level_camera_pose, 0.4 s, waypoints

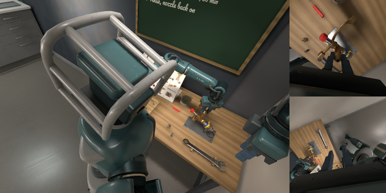R 288 346 138, 1 100 0, -70 0 -71, 28. L 427 671 512, 0 100 0, 100 0 -7, 23. Base. Camera 850, 5 73 68, 100 -7 0
R572586284501600500430500429028 L607668378500600500600500493023 B500500500

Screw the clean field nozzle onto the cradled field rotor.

L607668378499600500558501419000
